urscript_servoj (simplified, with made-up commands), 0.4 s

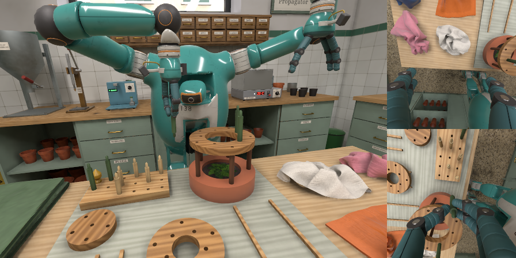R joints 106 60 -76 117 -71 88 69, 366 -115 1050, -4 -1 -100, -98 -17 4, 3, tips 0 -10 146, 12 9 147, -12 11 147. L joints 99 92 -60 110 -66 106 -44, 370 337 1158, 0 1 -100, 0 -100 -1, 126, tips 0 75 145, 12 -74 147, -12 -74 147. Torso joints 480. Base. Camera 900 -151 1160, -94 17 -30, 19 98 -4
right: servoj([1.8519, 1.0463, -1.3349, 2.0420, -1.2361, 1.5357, 1.2102])
right: rq_move(248)
right: set_thumb([0.000, -0.010, 0.146])
right: set_index([0.012, 0.009, 0.147])
right: set_middle([-0.012, 0.011, 0.147])
left: servoj([1.7207, 1.6114, -1.0489, 1.9235, -1.1458, 1.8569, -0.7766])
left: rq_move(0)
left: set_thumb([0.000, 0.075, 0.145])
left: set_index([0.012, -0.074, 0.147])
left: set_middle([-0.012, -0.074, 0.147])
set_torso([0.480])
set_base([0.000, 0.000, 0.0000])

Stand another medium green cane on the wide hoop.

right: servoj([1.9694, 0.7750, -1.3084, 1.8787, -1.1658, 1.5709, 1.2289])
right: rq_move(255)
right: set_thumb([0.000, -0.007, 0.144])
right: set_index([0.012, 0.006, 0.146])
right: set_middle([-0.012, 0.007, 0.145])
left: servoj([1.7142, 1.6083, -1.0535, 1.9212, -1.1483, 1.8523, -0.7795])
set_torso([0.481])
